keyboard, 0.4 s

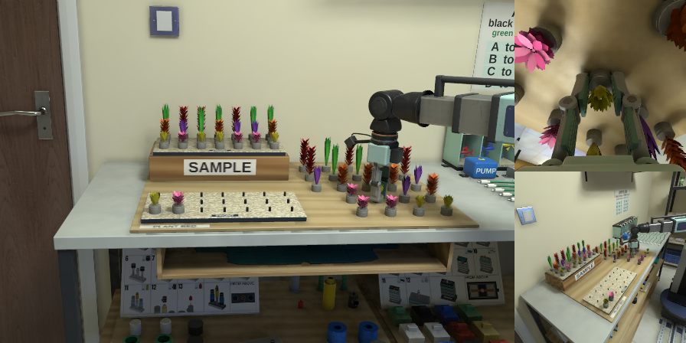R 321 414 1209, 0 100 0, 62 0 78, 26. Base. Camera 445, 1 29 96, 100 -3 0

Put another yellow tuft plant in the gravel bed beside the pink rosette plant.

> a8 r27 s5 x6
